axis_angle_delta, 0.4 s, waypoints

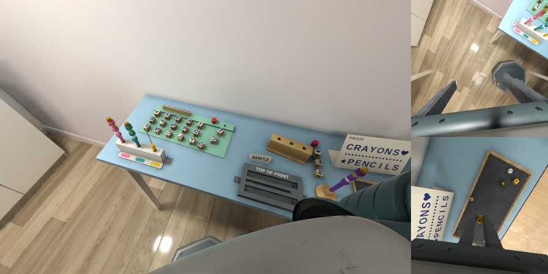R 35 -781 144, 0 -1 -100, -94 33 0, 20. L 423 456 390, 0 0 -100, 0 -100 0, 128. Base. Camera 121 -26 653, 57 -21 -80, -35 -94 0

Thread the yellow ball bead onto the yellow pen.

right position: 9.6 7.6 8.0; rotation: 0.04 -0.01 1.00 11.3; gripper: 1.5
left position: 0.0 0.0 0.0; rotation: -0.98 -0.03 -0.21 0.1
base: 0.0 0.0 0.0
